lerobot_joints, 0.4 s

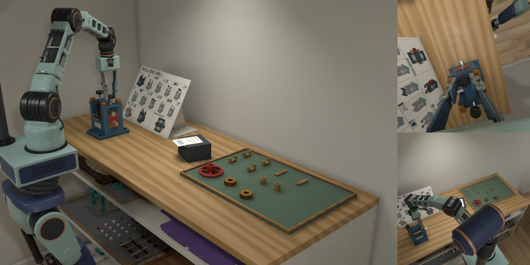R joints -38 38 -1 75 1 67 131, 492 359 211, 0 0 -100, -100 6 0, 32. Torso joints 420. Base. Camera -519 -1542 830, 59 72 -36, 77 -63 -1
{"j1.pos": -38.2, "j2.pos": 38.2, "j3.pos": -0.6, "j4.pos": 75.0, "j5.pos": 0.5, "j6.pos": 66.6, "j7.pos": 130.8, "grip.pos": 23, "t1.pos": 420.4, "forward.pos": 0.0, "left.pos": 0.0, "turn_left.pos": 0.0}

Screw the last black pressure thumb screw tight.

{"j1.pos": -41.3, "j2.pos": 38.2, "j3.pos": -5.6, "j4.pos": 75.1, "j5.pos": 3.8, "j6.pos": 66.7, "j7.pos": 150.9, "grip.pos": 34, "t1.pos": 420.3, "forward.pos": 0.1, "left.pos": -0.2, "turn_left.pos": 0.0}
